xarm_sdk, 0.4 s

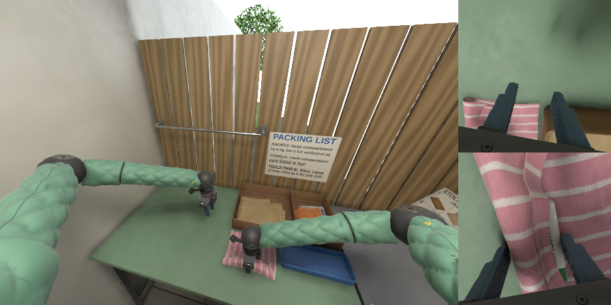R 571 35 22, 5 0 -100, 100 0 5, 61. L 709 276 152, -1 -7 -100, 99 -14 0, 40. Base. Camera 154 26 822, 86 22 -46, 25 -97 0
right.set_servo_cartesian([571.3, 34.7, 22.3, 176.9, 0.0, 90.2])
right.set_gripper_position(474)
left.set_servo_cartesian([708.8, 275.6, 152.5, -179.8, 4.2, 81.7])
left.set_gripper_position(311)
base.move(0.0, 0.0, 0.0)

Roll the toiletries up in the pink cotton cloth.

right.set_servo_cartesian([569.0, 34.9, 22.0, 177.0, 0.0, 90.2])
right.set_gripper_position(428)
